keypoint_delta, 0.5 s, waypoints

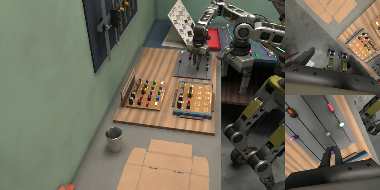R 284 812 1360, 0 100 1, 83 0 -56, 13. L 316 579 834, 0 100 0, -32 0 95, 110. Base. Camera 905, -2 60 80, 100 3 0

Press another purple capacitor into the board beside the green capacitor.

R481500431507500472489500524 L499501501 B500500500
